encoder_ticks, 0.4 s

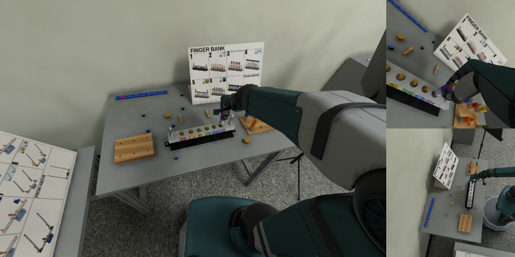R joints -9 -10 133 18 0, 469 81 937, 3 0 -100, 99 16 3, 7, tips 15 30 124, 16 59 125, 7 45 62. Torso joints 480. Base. Head 5 53. Camera 14 179 1424, 61 5 -79, 8 -100 0
1945,1939,3559,2254,2048,7,15,30,124,16,59,125,7,45,62,480,0,0,2048,2099,2647

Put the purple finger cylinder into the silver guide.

1947,1949,3570,2233,2046,0,18,43,121,18,47,121,7,45,62,480,0,0,2048,2099,2647
